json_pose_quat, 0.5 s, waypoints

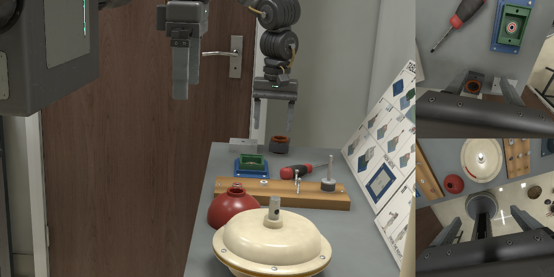R 364 -133 294, 0 0 -100, 0 -100 0, 110. L 512 425 90, 0 -1 -100, -100 6 0, 70. Base. Camera 475 -918 444, -9 95 -29, 99 11 4
{"right": {"position": [0.364, -0.133, 0.294], "rotation": [0.000, 1.000, 0.000, -0.001], "gripper": 0.110}, "left": {"position": [0.512, 0.425, 0.090], "rotation": [0.004, 0.687, -0.727, 0.000], "gripper": 0.070}, "base": [0.000, 0.000, 0.000]}

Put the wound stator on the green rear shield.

{"right": {"position": [0.363, -0.134, 0.294], "rotation": [0.000, 1.000, 0.000, 0.000]}, "left": {"position": [0.536, 0.482, 0.074], "rotation": [0.002, 0.669, -0.743, 0.000]}}
